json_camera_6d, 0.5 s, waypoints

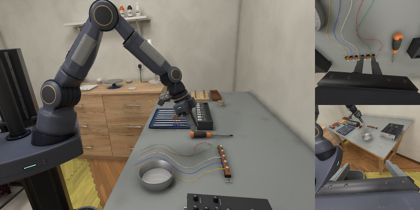R -422 136 276, 68 31 66, 57 34 -75, 110. L 151 86 753, 44 88 15, 38 -33 86, 22. Camera 465, -7 -94 -34
{"right": {"position": [-0.422, 0.136, 0.276], "rotation": [0.461, -0.886, -0.056, 0.570, 0.344, -0.746], "gripper": 0.110}, "left": {"position": [0.151, 0.086, 0.753], "rotation": [-0.809, 0.326, 0.488, 0.384, -0.335, 0.860], "gripper": 0.022}}

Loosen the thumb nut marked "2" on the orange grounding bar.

{"right": {"position": [-0.422, 0.136, 0.277], "rotation": [0.460, -0.886, -0.056, 0.570, 0.343, -0.746], "gripper": 0.110}, "left": {"position": [0.230, 0.124, 0.727], "rotation": [-0.205, -0.234, 0.950, 0.965, -0.211, 0.157], "gripper": 0.022}}
